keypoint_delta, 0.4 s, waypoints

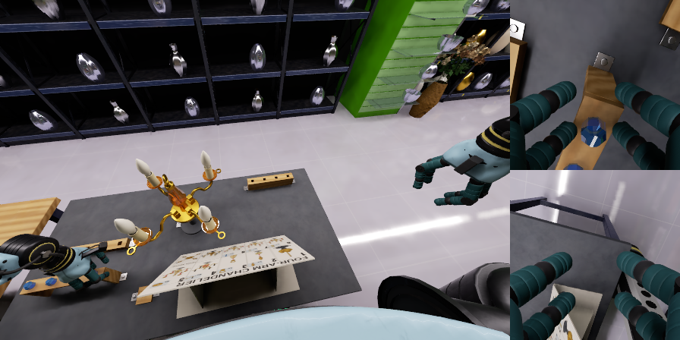R 423 339 224, 0 100 0, 44 0 -90, 33, tips 18 -25 131, 19 24 131, -19 24 131, -19 -24 131. L -503 631 107, 0 100 0, 50 0 -86, 28, tips 18 23 131, 19 -22 131, -19 -23 131, -19 23 132. Base. Head -10 50. Camera 740, 0 77 64, 100 0 0

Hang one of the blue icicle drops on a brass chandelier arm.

R500500500498500504502500496t500500500i500501500m500500500r500500500 L500500500493500511506500489t500493500i500507500m500505500r500494500 B500500500
